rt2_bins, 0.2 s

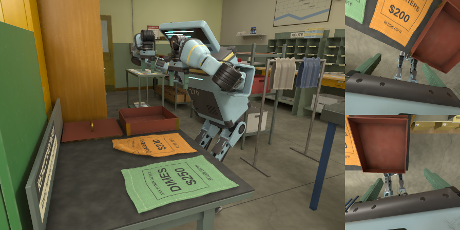R 378 -208 323, 0 0 -100, 0 -100 0, 110. L 403 153 280, 0 0 -100, 0 -100 0, 110. Base. Camera 1099 1077 468, -56 -78 -29, -82 58 1

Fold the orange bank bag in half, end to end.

0 128 128 128 128 128 128 0 128 128 128 128 128 128 0 135 155 125
